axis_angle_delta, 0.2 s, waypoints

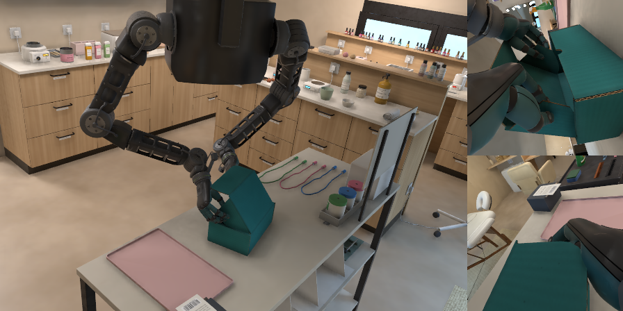R 259 1 987, 43 70 -57, 75 -63 -21, 3, tips 15 38 124, 23 55 125, 4 58 126, -12 60 121. L 108 133 989, 71 62 -34, -69 70 -18, 0, tips 16 -36 123, 20 -48 125, 5 -49 123, -12 -50 121. Base. Camera 1311 -389 1770, -84 31 -45, 30 95 11

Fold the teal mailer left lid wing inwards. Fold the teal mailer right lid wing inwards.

right position: -0.1 -0.8 0.5; rotation: -0.44 -0.40 0.81 4.9; gripper: 0.5; thumb: 0.1 -0.2 0.0; index: 0.0 0.1 0.0; middle: 0.0 0.2 0.0; ring: 0.0 0.2 0.0
left position: 0.2 0.2 -0.2; rotation: 0.00 0.00 -1.00 0.5; thumb: 0.2 -2.2 -0.9; index: -0.1 1.9 -1.0; middle: 0.0 0.6 -0.3; ring: 0.0 0.1 -0.1
